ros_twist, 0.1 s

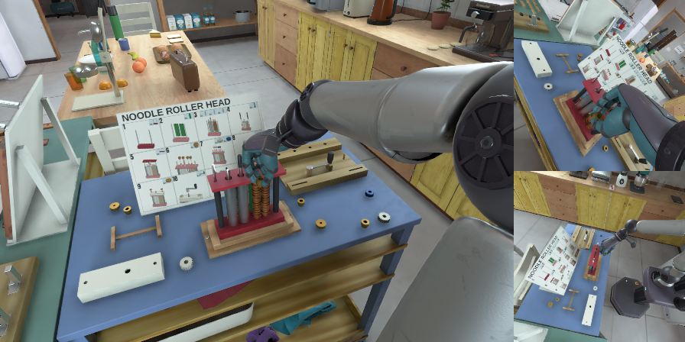R 519 -45 231, 4 3 -100, 86 51 5, 12, tips 16 34 124, 22 60 125, 4 63 125, -13 56 122, -28 58 109. Base. Camera 42 121 645, 75 -25 -61, -34 -94 -3

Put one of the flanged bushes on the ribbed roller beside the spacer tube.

twist: {linear: {x: 0.155, y: -0.073, z: 0.057}, angular: {x: -0.02, y: -0.02, z: -0.25}}
gripper: {position: 0.000}
thumb: {thumb_x: 0.000, thumb_y: 0.000, thumb_z: 0.000}
index: {index_x: 0.000, index_y: 0.000, index_z: 0.000}
middle: {middle_x: 0.000, middle_y: 0.000, middle_z: 0.000}
ring: {ring_x: 0.000, ring_y: 0.000, ring_z: 0.000}
little: {little_x: 0.000, little_y: 0.000, little_z: 0.000}
cmd_vel: {linear: {x: 0.000, y: 0.000}, angular: {z: 0.00}}
